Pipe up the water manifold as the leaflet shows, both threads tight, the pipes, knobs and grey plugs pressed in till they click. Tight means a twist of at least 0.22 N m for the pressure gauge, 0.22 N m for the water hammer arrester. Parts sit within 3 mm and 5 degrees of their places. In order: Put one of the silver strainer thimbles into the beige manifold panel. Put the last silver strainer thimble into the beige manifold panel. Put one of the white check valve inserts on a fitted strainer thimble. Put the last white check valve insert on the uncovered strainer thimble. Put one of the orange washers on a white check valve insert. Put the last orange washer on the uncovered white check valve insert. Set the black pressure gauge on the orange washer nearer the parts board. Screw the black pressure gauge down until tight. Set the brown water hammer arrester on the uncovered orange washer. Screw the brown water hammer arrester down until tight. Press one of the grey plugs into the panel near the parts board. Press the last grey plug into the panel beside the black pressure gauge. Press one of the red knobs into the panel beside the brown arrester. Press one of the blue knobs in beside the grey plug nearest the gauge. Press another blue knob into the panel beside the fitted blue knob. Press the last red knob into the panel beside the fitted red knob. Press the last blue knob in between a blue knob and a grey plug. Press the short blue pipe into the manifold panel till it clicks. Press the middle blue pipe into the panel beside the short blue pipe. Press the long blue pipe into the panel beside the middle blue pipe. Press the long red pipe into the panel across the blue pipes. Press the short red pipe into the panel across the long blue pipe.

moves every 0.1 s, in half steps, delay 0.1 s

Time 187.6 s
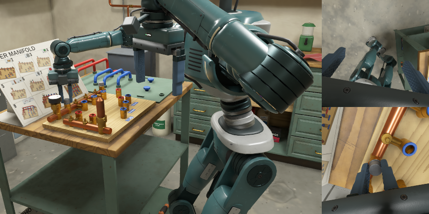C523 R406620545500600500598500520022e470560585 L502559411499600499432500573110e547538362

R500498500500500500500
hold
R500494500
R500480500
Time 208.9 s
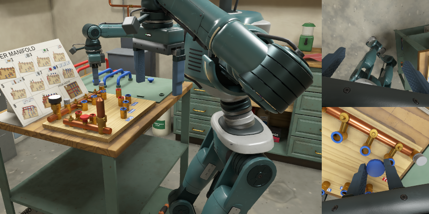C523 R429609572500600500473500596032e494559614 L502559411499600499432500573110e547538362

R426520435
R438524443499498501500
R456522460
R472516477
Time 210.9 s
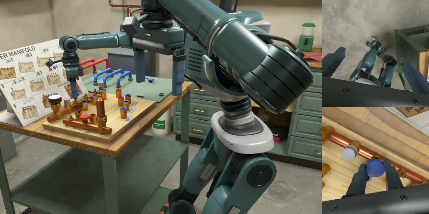C523 R411618557500600500471500596032e476565594 L502559411499600499432500573110e547538362

R500512500
R500512500
R500510500
R500510500
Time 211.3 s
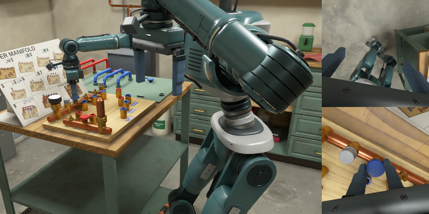C523 R411621557500600500471500596032e476566594 L502559411499600499432500573110e547538362

R500512500
R500516500
R501522501
R501522501
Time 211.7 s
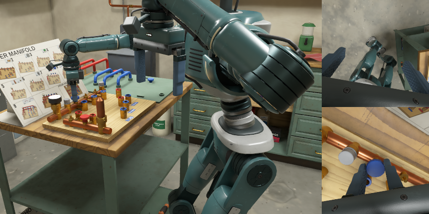C523 R411621557499600500471500596032e476566594 L502559411499600500432500573110e547538362

hold
R499502501500500500500
hold
hold
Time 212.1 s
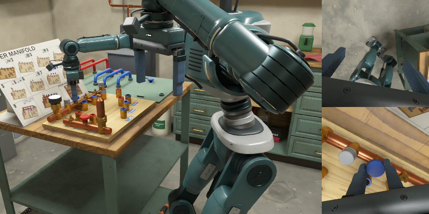C523 R411621557500600500471500596032e476566594 L502559411499600500432500573110e547538362

hold
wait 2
R501500501
R501498501
hold
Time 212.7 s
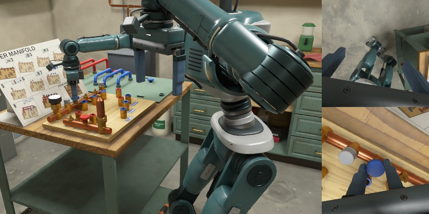C523 R411621557499600500471500596032e476566594 L502559411499600500432500573110e547538362

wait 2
R501496501500500497511
hold
R500498500500500500500
hold
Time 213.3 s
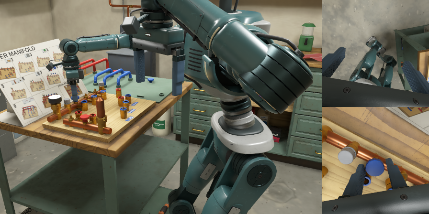C523 R411621557500600500471500596043e476566594 L502559411499600499432500573110e547538362

R500494500
R500480500
R509464514
R526454534
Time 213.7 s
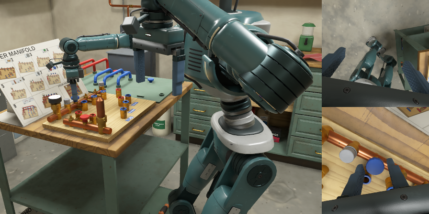C523 R411619557500600500471500596043e476565594 L502559411499600499432500573110e547538362

R545458557
R559472575500502500500
R565486586500502500507
R565494586
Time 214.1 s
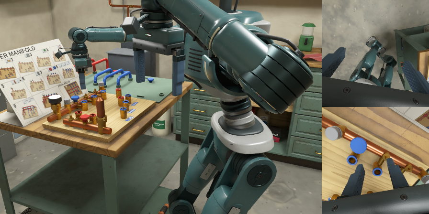C523 R420611568500600500471499596043e485562606 L502559411499600500432500573110e547538362

R566496588500502497500
R569498587
R566500588500502500500
R566502588500502500500
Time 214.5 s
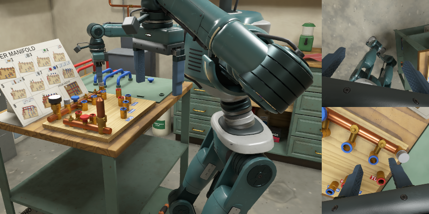C523 R435610587500600500472500596050e502559619 L502559411499600500432500573110e547538362

R566500588501502499500
R566500588501504499500
R566500588
R568500586499502499500
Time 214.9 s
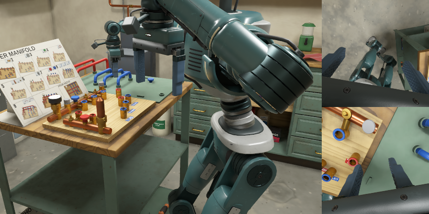C523 R450610607500600501475499597050e522553627 L502559411499600500432500573110e547538362

R568500589
R566500588500502500500e571474502
R566502588e566478498
R566508588500502500500e561480496
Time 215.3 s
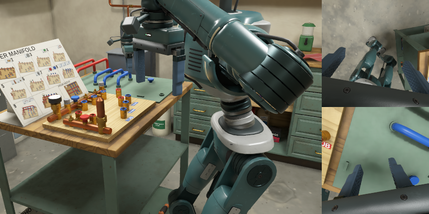C523 R465610626500600500476500597050e539546629 L502559411499600500432500573110e547538362

R566518588501504499500e548484495
R562530581
R557542577
R550552564500502500500
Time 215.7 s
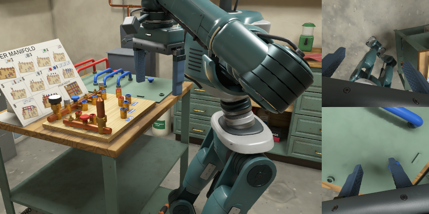C523 R480614644500600500478500597050e550542628 L502559411499600499432500573110e547538362

R536550549
R523538532
R512520516
hold
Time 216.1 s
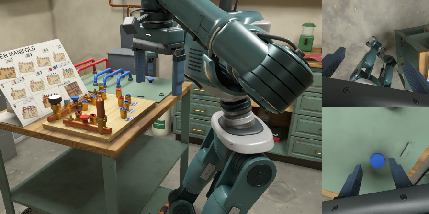C523 R488624655501600500478500598050e552542628 L502559411499600499432500573110e547538362

hold
R500500500
hold
R500502500
R499506499
R499514499
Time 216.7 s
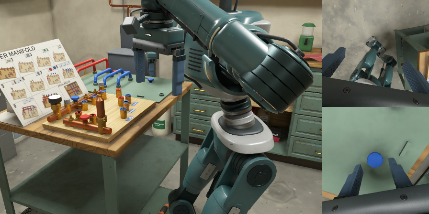C523 R489625656500600500479500598050e552542628 L502559411499600499432500573110e547538362

R500522500
R500526500
R500528500
R500524500
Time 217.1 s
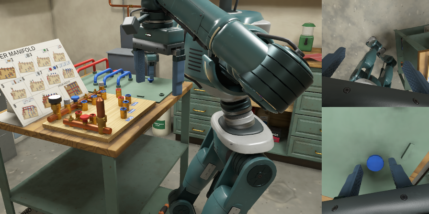C523 R489629656501600500479500598050e550542628 L502559411499600499432500573110e547538362

R500516500
R499508501
R500504500
hold
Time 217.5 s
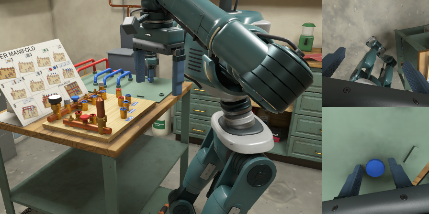C523 R488633656500600500478500598050e548543628 L502559411499600499432500573110e547538362

R500500500500500500472
hold
hold
hold
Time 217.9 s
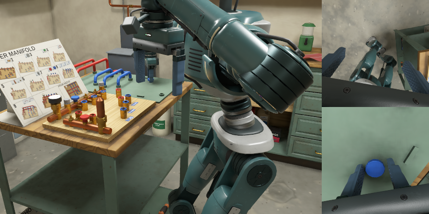C523 R488633656500600500478500598040e548543628 L502559411499600499432500573110e547538362

hold
hold
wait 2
R500486500
R499470499
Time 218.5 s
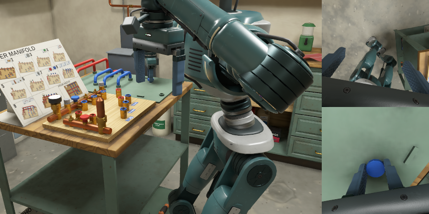C523 R488633656500600500478500598032e548543628 L502559411499600499432500573110e547538362

R492448488
R480430474
R465424458500502500500e507496498
R452428443e493506502
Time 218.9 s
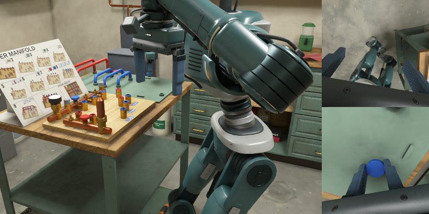C523 R486622653500600500479500598032e551541628 L502559411499600499432500573110e547538362

R442446431500504500500
R436464422
R432482417499504499500
R431492415499504499500
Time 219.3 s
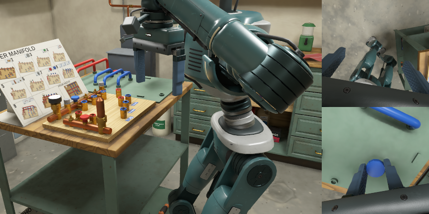C523 R474610639500600501481499598032e547543628 L502559411499600499432500573110e547538362

R429498414500504500500
R431500415500504500500
R432500417499504501500
R432500417499504501500
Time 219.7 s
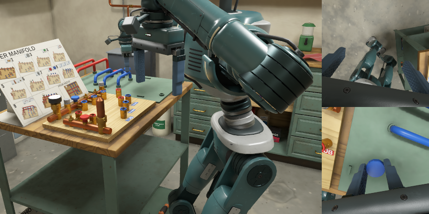C523 R459609620501600500484500599032e532548629 L502559411499600499432500573110e547538362

R432500417500504500500
R430500417500504500500
R428500416
R432504417499504501500e418522463
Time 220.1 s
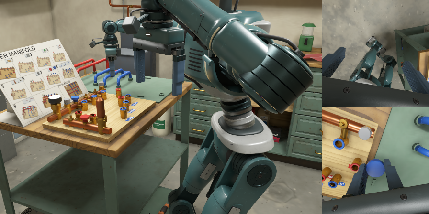C523 R443609602501600500487500599032e514556625 L502559411499600499432500573110e547538362

R432508417e420516457
R431512418500504500500
R437520424
R446526432
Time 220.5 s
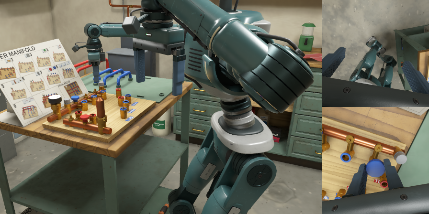C523 R428610584501600500490500599032e496560615 L502559411499600499432500573110e547538362

R462522452500500503500
R476514473
R490506488
hold
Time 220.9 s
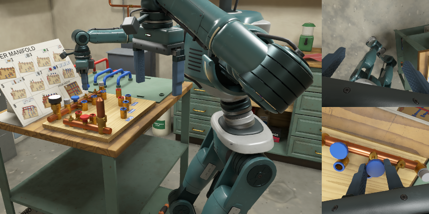C523 R419615573500600500491500600032e486564606 L502559411499600499432500573110e547538362

hold
hold
R500504500
R500508500
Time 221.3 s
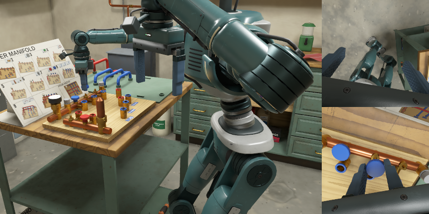C523 R419615573500600500490500600032e486564606 L502559411499600499432500573110e547538362

R500510500
R500512500
R500512500
R500512500
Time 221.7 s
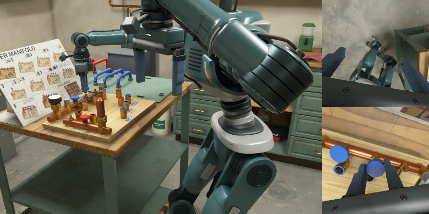C523 R419617573500600500490500600032e486564606 L502559411499600499432500573110e547538362

R500512500
R500510500
R500510500
R500512500
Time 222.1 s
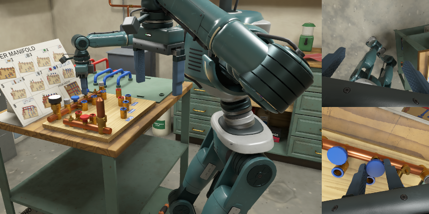C523 R419620573500600500490500600032e486565606 L502559411499600499432500573110e547538362

R500512500
R500512500
R500512500
R500518500
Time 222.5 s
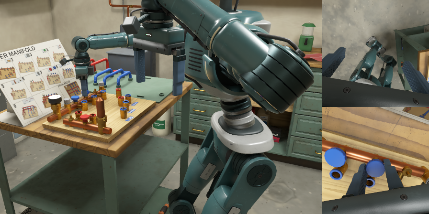C523 R419621573500600500490500600032e486566606 L502559411499600500432500573110e547538362

R500522500
R500524500
R499502501
hold
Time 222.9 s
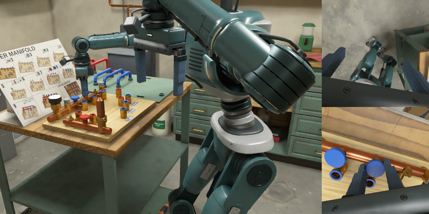C523 R419622573500600501490499600032e486566605 L502559411499600500432500573110e547538362

hold
hold
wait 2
R500500500
R500498500
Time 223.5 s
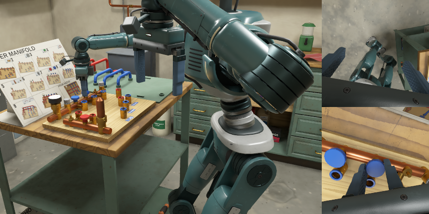C523 R419622573500600501490499600032e486566606 L502559411499600500432500573110e547538362

R500496500
R500496500499502499500
hold
hold
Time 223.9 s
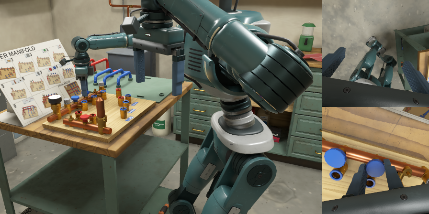C523 R419622573500600501491500600032e486566606 L502559411499600499432500573110e547538362

R500500500500500500500
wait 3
R500500500500500500511
hold
hold
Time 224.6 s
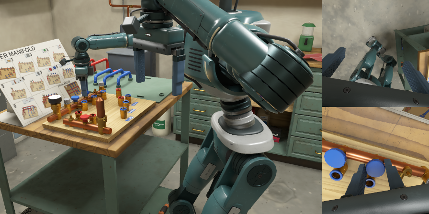C523 R419622573500600501491499600039e486566605 L502559411499600499432500573110e547538362

hold
R500496500
R501484501
R501468501
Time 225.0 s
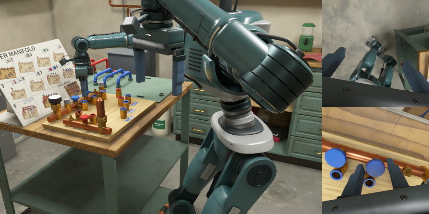C523 R419621573500600501491499600043e486566606 L502559411499600499432500573110e547538362

R500448500499500499500
R500428500
R500412500
R500410500
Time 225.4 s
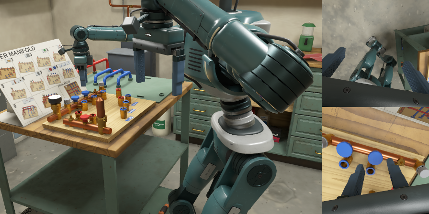C523 R419608573500600500491500600043e485563606 L502559411499600499432500573110e547538362

R500416500
R500432500
R500454500
R500474500
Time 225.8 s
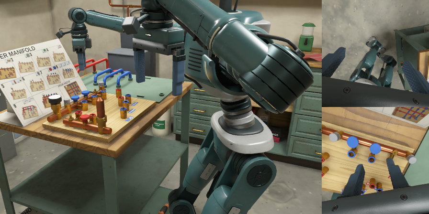C523 R419591573500600500491500600043e483557605 L502559411499600499432500573110e547538362

hold
R499498499
hold
R500500500
